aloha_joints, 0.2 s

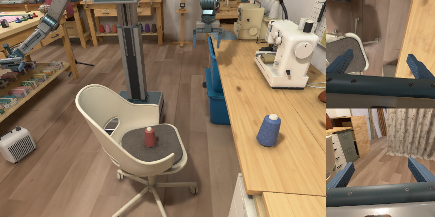R joints -7 43 75 -26 36 -116, 574 -512 837, 91 41 -7, 41 -91 2, 110. L joints -17 83 108 78 -76 18, 412 557 918, 0 0 -100, 0 100 0, 110. Torso joints 774. Camera 1533 484 1275, -82 -13 -56, -12 99 -4
[-0.297, 1.445, 1.881, 1.360, -1.328, 0.317, 1.00, -0.126, 0.756, 1.316, -0.461, 0.636, -2.024, 1.00, 0.774]

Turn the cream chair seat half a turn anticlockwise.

[-0.277, 1.416, 1.878, 1.340, -1.356, 0.311, 1.00, -0.123, 0.753, 1.310, -0.464, 0.640, -2.026, 1.00, 0.749]
